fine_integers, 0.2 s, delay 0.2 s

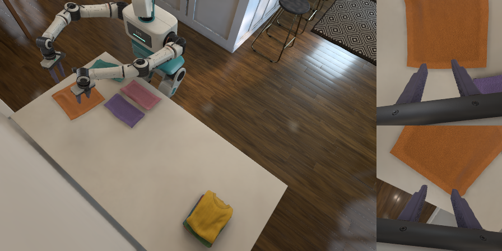R 627 -261 910, 12 6 -99, 92 38 13, 53. L 637 -27 913, 13 -28 -95, -99 2 -14, 53. Base. Camera 944 901 2128, -42 -23 -88, -61 79 9
62661,-26105,91009,17090,25517,1797,5265,63667,-2659,91297,20899,-21660,4534,5261,0,0,0

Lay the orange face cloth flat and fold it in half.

60970,-25151,90583,20901,24185,2125,5265,61425,-3088,90632,20996,-21377,3125,5261,-2,0,1
